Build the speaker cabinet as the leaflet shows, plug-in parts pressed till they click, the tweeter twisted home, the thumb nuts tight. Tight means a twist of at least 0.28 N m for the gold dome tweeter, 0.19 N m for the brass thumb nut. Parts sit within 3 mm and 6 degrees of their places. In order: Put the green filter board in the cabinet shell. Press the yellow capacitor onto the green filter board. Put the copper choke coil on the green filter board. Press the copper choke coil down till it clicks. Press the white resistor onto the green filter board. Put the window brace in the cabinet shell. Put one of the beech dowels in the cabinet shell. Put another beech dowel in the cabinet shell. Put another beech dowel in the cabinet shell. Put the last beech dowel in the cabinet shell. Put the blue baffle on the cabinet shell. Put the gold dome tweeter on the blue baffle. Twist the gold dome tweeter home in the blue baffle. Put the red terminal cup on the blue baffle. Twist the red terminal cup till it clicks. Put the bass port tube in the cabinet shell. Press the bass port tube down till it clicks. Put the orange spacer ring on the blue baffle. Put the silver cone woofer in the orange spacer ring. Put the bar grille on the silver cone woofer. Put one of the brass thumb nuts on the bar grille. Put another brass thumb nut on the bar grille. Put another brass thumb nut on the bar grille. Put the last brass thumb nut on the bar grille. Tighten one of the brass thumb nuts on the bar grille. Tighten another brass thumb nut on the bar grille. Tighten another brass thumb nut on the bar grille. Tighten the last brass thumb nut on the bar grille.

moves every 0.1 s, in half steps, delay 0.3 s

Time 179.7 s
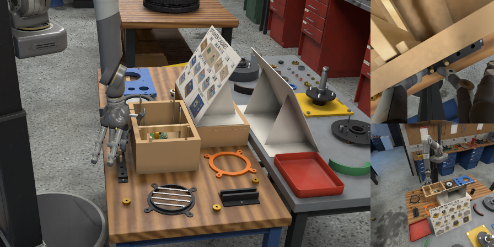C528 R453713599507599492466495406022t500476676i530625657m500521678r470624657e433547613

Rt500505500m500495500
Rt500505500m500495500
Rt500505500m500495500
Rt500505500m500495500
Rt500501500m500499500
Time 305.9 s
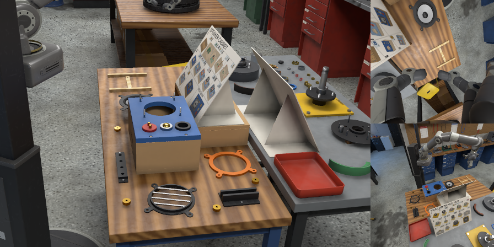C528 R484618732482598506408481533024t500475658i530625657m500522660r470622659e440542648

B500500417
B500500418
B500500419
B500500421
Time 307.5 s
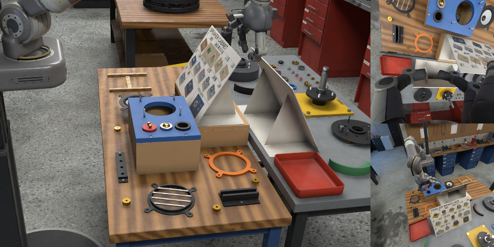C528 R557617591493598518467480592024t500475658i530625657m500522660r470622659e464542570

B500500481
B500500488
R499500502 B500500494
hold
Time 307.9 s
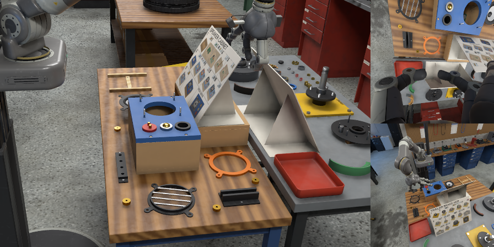C528 R557618575495598519475481595024t500475658i530625657m500522660r470622659e462542561

R501498502
hold
hold
R501516502
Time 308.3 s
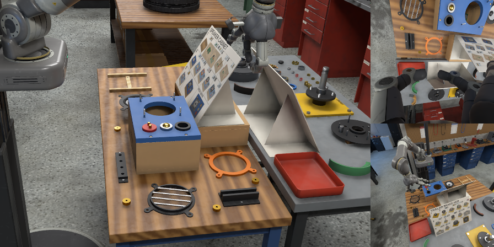C528 R556618571495598519477481595024t500475658i530625657m500522660r470622659e461542559

R499536504
R500568506
R502594506500498500500
R500612508
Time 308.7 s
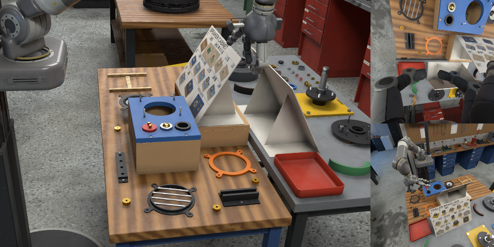C528 R557619572495598519477481595024t500475658i530625657m500522660r470622659e461542559

R501620510499498498500
R501622510
R501622510501498498500
R501622510
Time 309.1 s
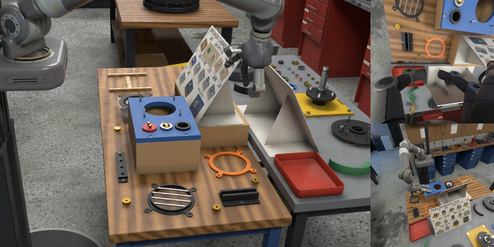C528 R557638573494598519476481595024t500475658i530625657m500522660r470622659e464548557

R501622510499498498500
R501622510
R501622510499498498500
R501622510e522580497
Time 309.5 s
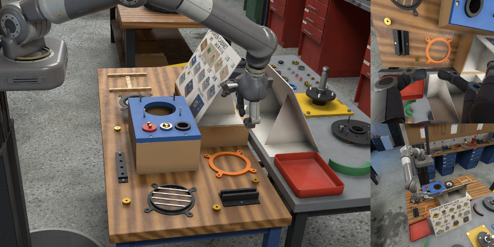C528 R557669576495598519475481595024t500475658i530625657m500522660r470622659e470559555

R501616510499498498500
R500600506
R500580506
R501552504
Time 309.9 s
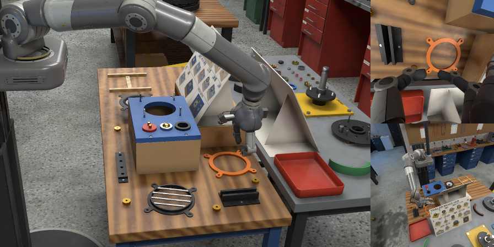C528 R557696578494598518473481594024t500475658i530625657m500522660r470622659e475576556

R501528502
R500514500
R500506500
R500502500500498500500
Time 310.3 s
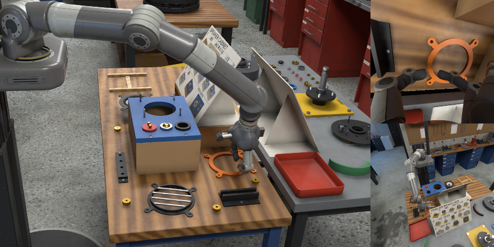C528 R557711579494598518473481594024t500475658i530625657m500522660r470622659e478589558

hold
hold
hold
hold
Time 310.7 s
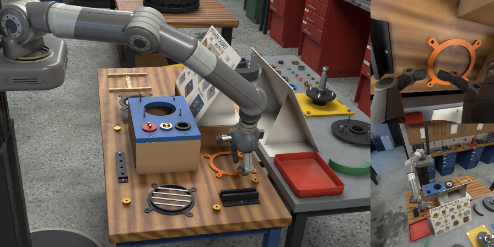C528 R557713579495598518472481594024t500475658i530625657m500522660r470622659e478591558

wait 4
R499508498
R499520496500502500500
R499528498
R500530500
R500522500
R500514500
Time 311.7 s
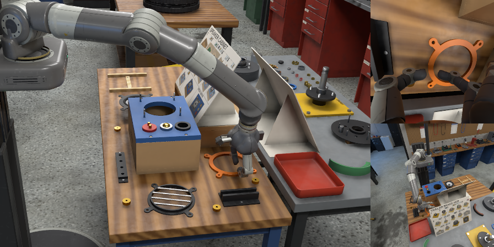C528 R557715579495598518472481594024t500475658i530625657m500522660r470622659e479592558

R502504499
R500502500
hold
hold
